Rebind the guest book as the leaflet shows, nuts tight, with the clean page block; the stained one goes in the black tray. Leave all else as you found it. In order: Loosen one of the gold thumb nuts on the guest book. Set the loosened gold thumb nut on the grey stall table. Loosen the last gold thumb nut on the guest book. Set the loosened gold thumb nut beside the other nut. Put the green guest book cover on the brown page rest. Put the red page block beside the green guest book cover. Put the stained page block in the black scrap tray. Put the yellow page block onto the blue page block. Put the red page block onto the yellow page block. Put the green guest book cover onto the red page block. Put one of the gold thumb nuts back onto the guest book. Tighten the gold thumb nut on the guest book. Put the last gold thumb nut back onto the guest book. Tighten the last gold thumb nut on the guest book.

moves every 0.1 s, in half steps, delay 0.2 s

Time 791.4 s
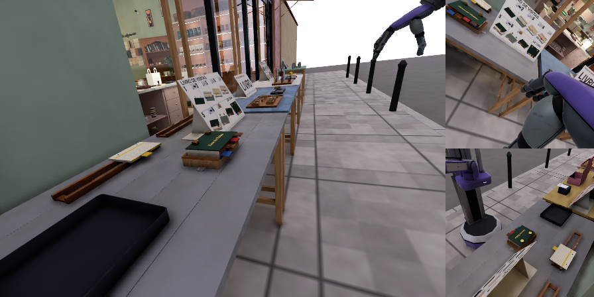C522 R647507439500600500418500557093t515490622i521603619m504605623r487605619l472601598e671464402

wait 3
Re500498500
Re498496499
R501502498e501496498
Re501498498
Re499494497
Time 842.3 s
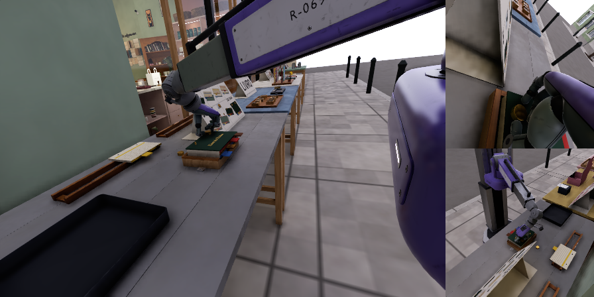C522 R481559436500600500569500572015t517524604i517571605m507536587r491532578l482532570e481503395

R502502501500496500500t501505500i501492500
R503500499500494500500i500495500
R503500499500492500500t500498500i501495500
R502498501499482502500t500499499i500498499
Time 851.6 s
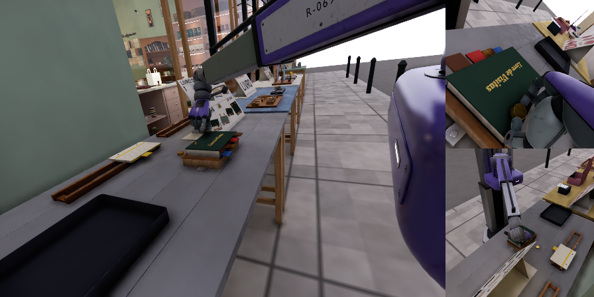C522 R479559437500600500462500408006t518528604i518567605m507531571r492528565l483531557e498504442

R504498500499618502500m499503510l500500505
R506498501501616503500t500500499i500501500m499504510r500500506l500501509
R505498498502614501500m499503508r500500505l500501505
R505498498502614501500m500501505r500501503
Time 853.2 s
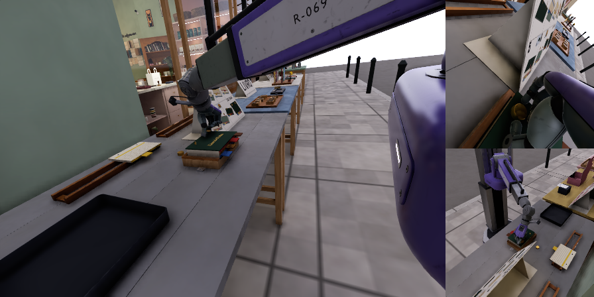C522 R481559436499600499544501590015t518524604i517572605m506536587r491531578l482532570e489503392

R500498500500528496500
hold
hold
R500500500500498500500t500502500i500498500
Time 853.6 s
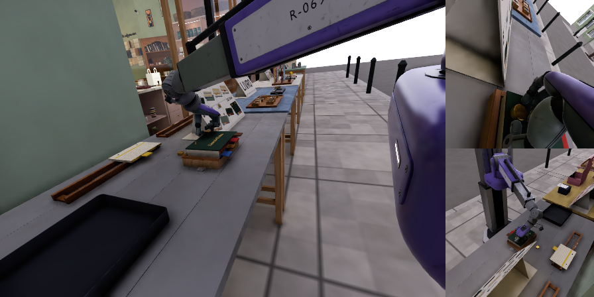C522 R481559436500600500570500572015t518524604i517572605m506536587r491531578l482532570e481503396

R500502500t500505500i501495500
R503502499500496500500i501495500
R503500499500494500500i501495499
R502498501500492500500t500502500i500495499
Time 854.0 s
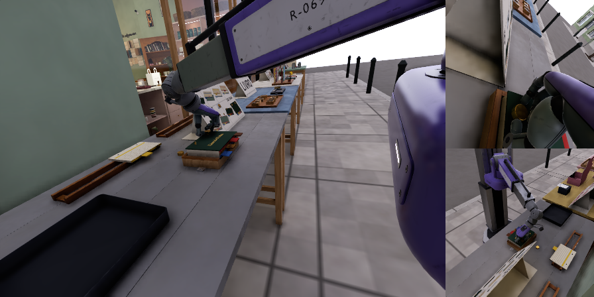C522 R480559436500600500568500573009t518528604i518568605m506536587r491531578l482532570e481504396

R502498501500482500500t499497500i500495499
R502500501499444502500t500501499i500497499m500500499r500500499
R502500501499406502500t500506497i501494497m500498496r501499496l501499497
R503498499499388502500t501510497i502491495l502499496
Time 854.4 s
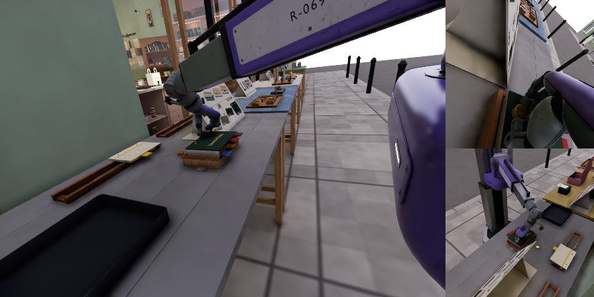C522 R480559437500600499552500586008t517527604i518564605m506536587r491531578l482532570e486504393

R502498501501384503500m500498496r500499496
R501496503501396503500t501510496i502488494m500498496r500499496l502500496
R501496503501404503500m500498496r500499496l501499496
R501498503501406503500m500499496r500499496l501499496
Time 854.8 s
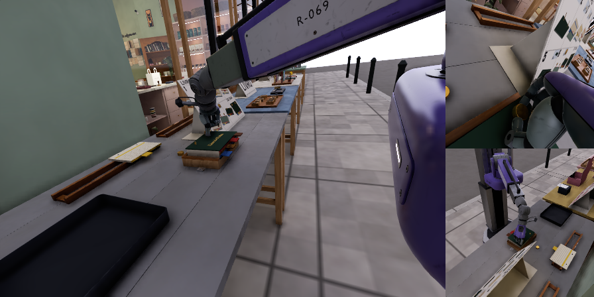C522 R480559437501600498474502597005t517529604i518564605m506534582r492530574l483531565e505503392

R501498503501404503500m500499496r500499496l501499496
R501498503500402504500m500499496r500499496
R499498502500396504500m500499496r500499496l500500497
R498498504498388504500m500499496r500499496
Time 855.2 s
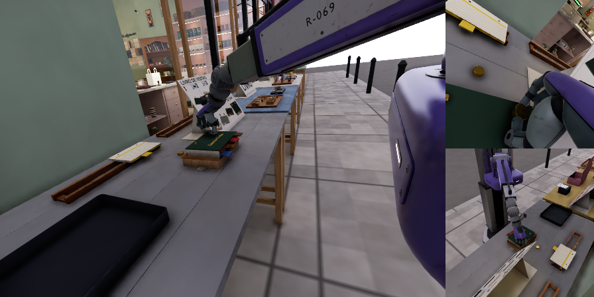C522 R480559437502600499418502557004t518530604i518564605m506532577r492529570l484530560e516503403

R497498501498382504500
R497498501498384504500m500500497r500500496l500501499
R498498499497382501500
R498498499497384501500
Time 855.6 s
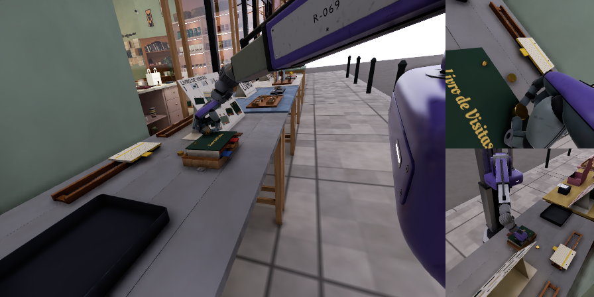C522 R480559437501600501403501477003t518530604i518564605m507531573r492528567l483530558e516504424

R498498499497386501500t499510495m500501498r500501498
R499498497496384500500
R499498497496382498500
R499498497496394498500
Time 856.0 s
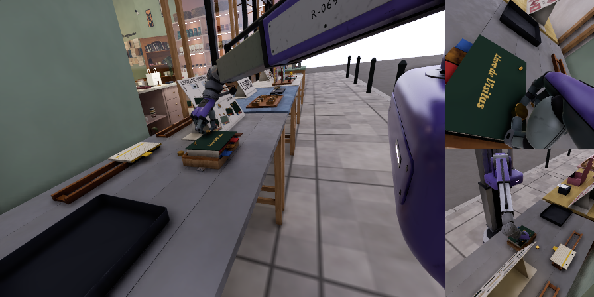C522 R479559437500600501454501411003t518530604i518564605m507532570r492529565l483531557e501504441

R498498499496436498500
hold
hold
R500498500t500509496i502489494r500500498
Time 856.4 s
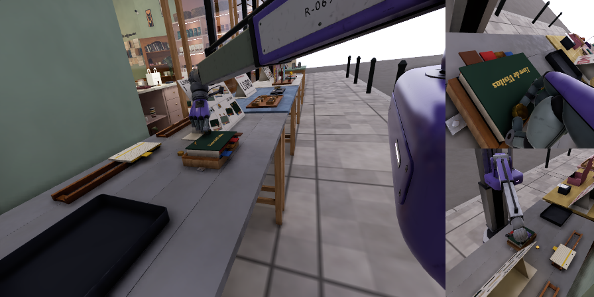C522 R479559437500600500501500400004t517530604i518564605m507532570r492529565l483531557e488505443

Rt500504498i501494498r500500499
R500496500500504500500t500499500i500501500r500500501
R500496500500508500500r500500501
R500496500500518500500r499500500
R500496500500556500500t500499500i500500499r500500499
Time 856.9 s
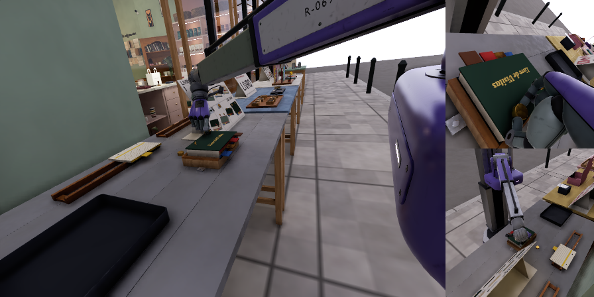C522 R479559437500600500498500400005t517529604i518566606m507532570r492529565l483531557e489504443

R502496501500594500500t500498500i500501500
R504496502500612500500t499494500i499506500m500500502r500500501l500500501
R504496502500616500500i499506500m500501508r500500503l500499505
R504498500502616501500t500497500i499504500m500502509r499502509l499501507
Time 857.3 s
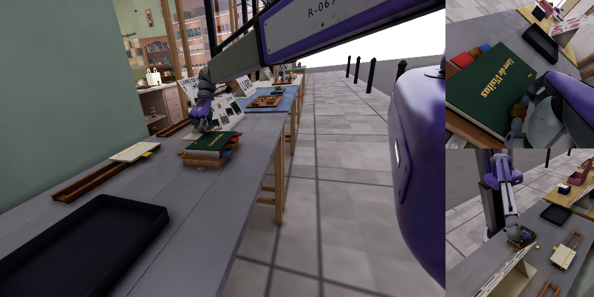C522 R479559437501600500443501418009t517527604i518568605m507532570r492529565l483531557e502504440

R506498501501614503500m500502509l500500506
R505498498501616503500i500499500m500503508r499501506
R505498498502616501500m500501503r500501505l500501506
R505498498503616499500m500501503l500501506
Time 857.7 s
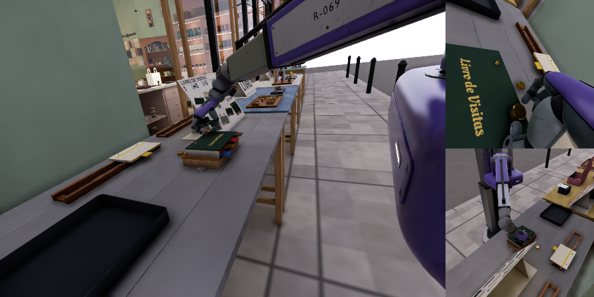C522 R480559438501600499401501489015t517523604i517572605m507534581r492530574l482531564e517503423

R504498495504616500500m500501503
R504498495504606500500
R502496496504596502500m500501503l500501502
R501496498504592500500
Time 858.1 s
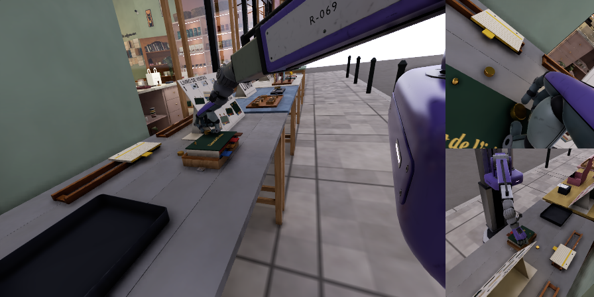C522 R481559437501600498425502566015t517524604i517571605m507536585r492531578l482532569e516502401

R502498496503592499500
R500498496503594499500
R499498497503602497500
R501498498502612496500
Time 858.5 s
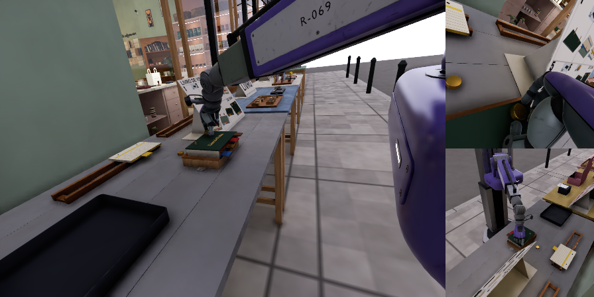C522 R481559436499600498484502599015t517524604i517571605m507536586r492531578l482532570e504502391

R501498498502614496500
R501498498502608496500
R500498500502568496500
R500498500500528496500
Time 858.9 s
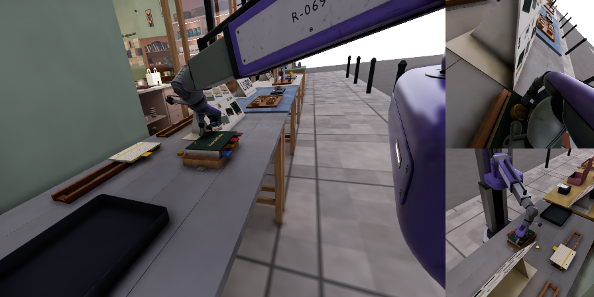C522 R481559436499600500560501580015t517524604i517571605m507536586r492531578l482532570e484503394

R501498498499506497500
hold
Rt500502500i500498500
R503500499t501505500i501495500
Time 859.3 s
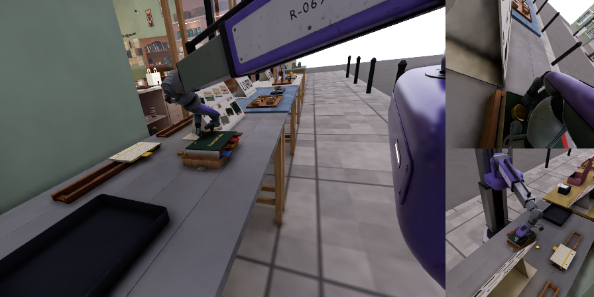C522 R480559436500600500569500572015t517524604i517571605m507536586r492531578l482532570e481503396

R503502499500498500500t501509500
R502502501500496500500t500504500i501495500
R502500501500494500500i501495499
R502498501500492500500t500498499i500498499
R502498501500482500500t500503497i500495497m500499498r500499497l501500498
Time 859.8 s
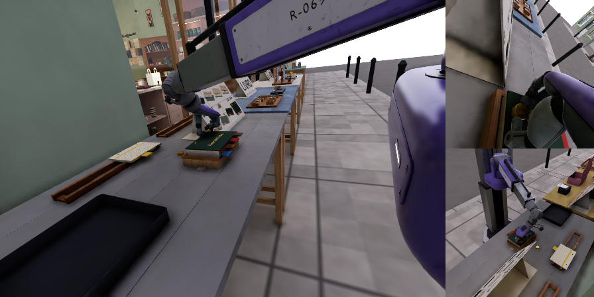C522 R480559436501600500568500574007t518529605i518566606m507536586r492531578l482532570e481504395

R502498501499444502500t500507496i501492495m500498496r500499496l501499496
R502498501499406502500i501492496m500498496
R504496500499388502500m500498496r500499496l502499496
R504494502501386503500t500508497i501492496m500498496r500499496l502500496
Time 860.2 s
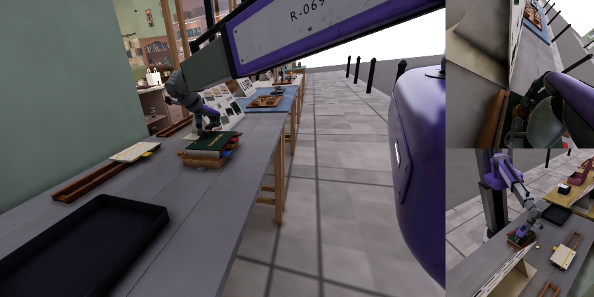C522 R480559436500600499544501590006t518529603i518564604m507535584r492531576l482532568e490503391

R504494502501392503500m500499496r500499496l501500496
R503494503501402503500t500510496i502489495m500499496r500499496l501499496
R501494503501406503500m500499496r500499496l500499496
R501494503501406503500t500510495m500499496r500499496l500500496
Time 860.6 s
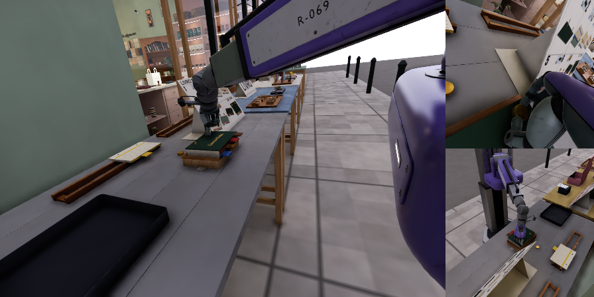C522 R480559437501600498466502594004t518530604i518564604m507533579r492529572l484531563e509502394

R500494504500402504500m500499496r500499496
R498494504500394504500m500499496r500499496l500500498
R498494504498388504500
R497496501498384504500m500500497r500500497
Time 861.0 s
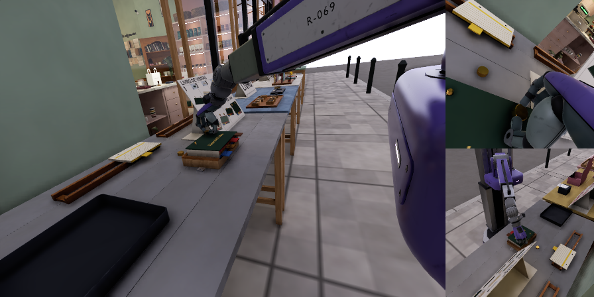C522 R480559437502600500412502548003t519530605i518564605m507532574r492528567l483531558e518502408

R497496501497384503500
R497494501497384501500
R497494501497382501500
R498496499497382501500
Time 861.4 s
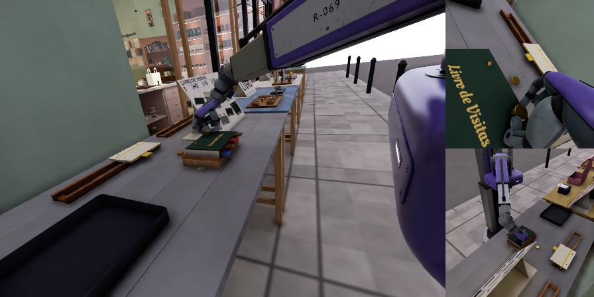C522 R480559437501600501406501467003t519530605i518564605m507532571r492528565l483530557e513503429

R498496499496386500500
R499496497496384498500
R497494497498394499500
R498494499498436499500
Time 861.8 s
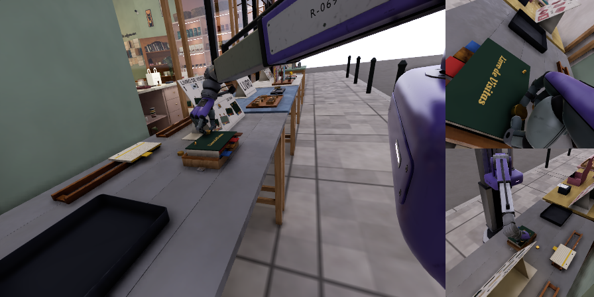C522 R479559437500600501463500407003t519530604i518564605m507532571r492528565l483530557e495504442

R498496499499478497500
R498498499499496497500
hold
R500494500500504500500
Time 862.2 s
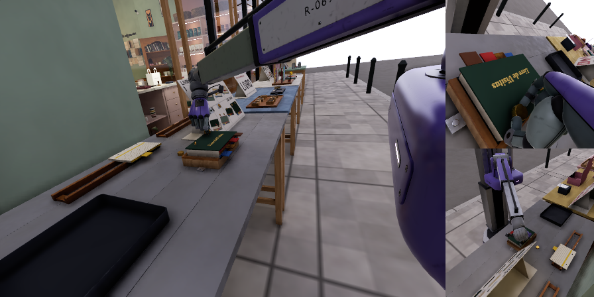C522 R479558437500600500502500400003t519530604i518564605m507532571r492528565l483530557e488504443

R498482499500514500500
R493470501500530500500
R484472502500554500500
R475478502500576500500
